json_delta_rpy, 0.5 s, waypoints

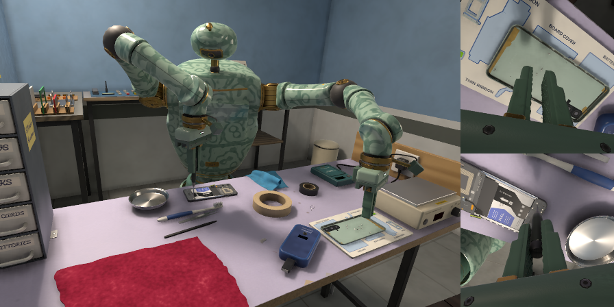R 545 -63 107, 1 -1 -100, 84 -54 1, 11. L 694 386 53, 11 2 -99, 69 -73 6, 12. Base. Camera 1282 -34 419, -94 9 -34, 8 100 5

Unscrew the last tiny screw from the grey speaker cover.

{"right": {"position": {"x": 0.0, "y": 0.6, "z": -5.7}, "rotation": {"roll": -0.1, "pitch": 0.2, "yaw": -1.0}, "grip": 0.00}, "left": {"position": {"x": 0.1, "y": -0.1, "z": -0.2}}, "base": {"forward": 0.0, "left": -0.1, "turn_left": 0.0}}
